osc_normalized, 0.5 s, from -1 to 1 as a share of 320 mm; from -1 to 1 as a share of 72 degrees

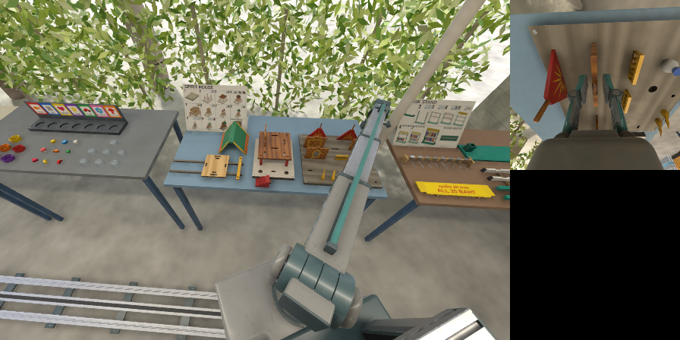R 621 -756 87, 0 0 -100, -92 40 0, 26. Base. Camera 25 144 909, 58 -21 -79, -34 -94 0

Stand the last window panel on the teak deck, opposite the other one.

[0.000, 0.000, -0.012, 0.000, 0.000, -0.007, 1.00, 0.000, 0.000, 0.000]
